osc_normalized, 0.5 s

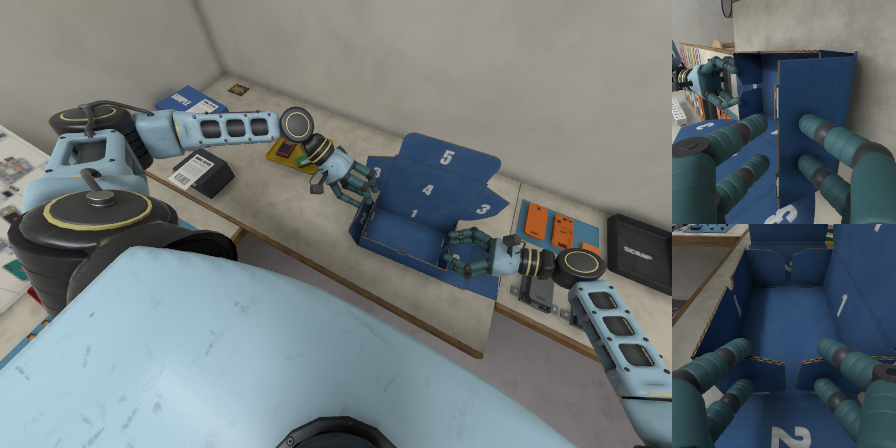R 424 -134 61, -7 88 -46, 100 8 0, 50, tips 19 -33 132, 19 33 131, -19 33 131, -19 -34 131. L 411 120 143, 5 -76 -64, -5 64 -76, 23, tips 19 19 131, 19 -20 131, -19 -20 131, -19 20 131. Base. Head 29 63. Camera 103 32 600, 40 22 -89, 48 -88 0

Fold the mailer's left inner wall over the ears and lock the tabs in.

[0.000, -0.002, 0.000, 0.000, 0.000, 0.000, -0.30, 0.001, 0.001, -0.007, 0.000, 0.000, 0.000, 0.000, -0.007, -0.002, 0.000, 0.000, 0.000, 0.022, -0.342, -0.041, 0.000, 0.000, 0.000, 0.57, 0.000, 0.006, -0.001, 0.000, 0.000, 0.000, 0.000, 0.000, 0.000, 0.000, 0.000, 0.000, 0.000, 0.000, 0.000, 0.000, 0.000]
